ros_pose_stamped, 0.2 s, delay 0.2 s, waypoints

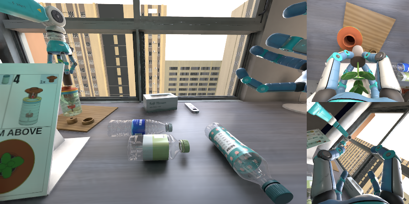R 420 -9 287, 0 91 42, 100 0 1, 79, tips 0 -46 123, 46 0 123, 0 46 123, -46 0 123. L 366 677 239, -1 0 -100, 100 -10 -1, 30, tips 0 22 123, 22 0 123, 0 -22 123, -22 0 123. Base. Head 32 18. Camera 156 49 252, 81 50 -31, 53 -85 0
right_pose: {position: {x: 0.4200, y: -0.0093, z: 0.2870}, orientation: {x: -0.380, y: -0.383, z: -0.598, w: 0.593}}
right_gripper: {position: 0.0791}
right_thumb: {thumb_x: 0.0000, thumb_y: -0.0464, thumb_z: 0.1231}
right_index: {index_x: 0.0465, index_y: 0.0000, index_z: 0.1232}
right_middle: {middle_x: 0.0000, middle_y: 0.0461, middle_z: 0.1230}
right_ring: {ring_x: -0.0463, ring_y: 0.0000, ring_z: 0.1233}
left_pose: {position: {x: 0.3662, y: 0.6769, z: 0.2395}, orientation: {x: -0.741, y: -0.672, z: 0.002, w: 0.003}}
left_gripper: {position: 0.0298}
left_thumb: {thumb_x: 0.0000, thumb_y: 0.0216, thumb_z: 0.1231}
left_index: {index_x: 0.0215, index_y: 0.0000, index_z: 0.1235}
left_middle: {middle_x: 0.0000, middle_y: -0.0216, middle_z: 0.1235}
left_ring: {ring_x: -0.0220, ring_y: 0.0000, ring_z: 0.1230}
base: {forward: 0.0000, left: 0.0000, turn_left: 0.000}
head: {pan: 0.557, tilt: 0.316}

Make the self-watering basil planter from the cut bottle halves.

right_pose: {position: {x: 0.4207, y: -0.0087, z: 0.2868}, orientation: {x: -0.380, y: -0.383, z: -0.598, w: 0.593}}
right_gripper: {position: 0.0793}
right_thumb: {thumb_x: 0.0000, thumb_y: -0.0462, thumb_z: 0.1230}
right_index: {index_x: 0.0468, index_y: 0.0000, index_z: 0.1232}
right_middle: {middle_x: 0.0000, middle_y: 0.0465, middle_z: 0.1230}
right_ring: {ring_x: -0.0466, ring_y: 0.0000, ring_z: 0.1233}
left_pose: {position: {x: 0.3681, y: 0.7165, z: 0.2408}, orientation: {x: -0.741, y: -0.671, z: 0.004, w: 0.001}}
left_gripper: {position: 0.0156}
left_thumb: {thumb_x: 0.0000, thumb_y: 0.0137, thumb_z: 0.1203}
left_index: {index_x: 0.0097, index_y: 0.0000, index_z: 0.1186}
left_middle: {middle_x: 0.0000, middle_y: -0.0095, middle_z: 0.1186}
left_ring: {ring_x: -0.0131, ring_y: 0.0000, ring_z: 0.1198}
head: {pan: 0.555, tilt: 0.316}
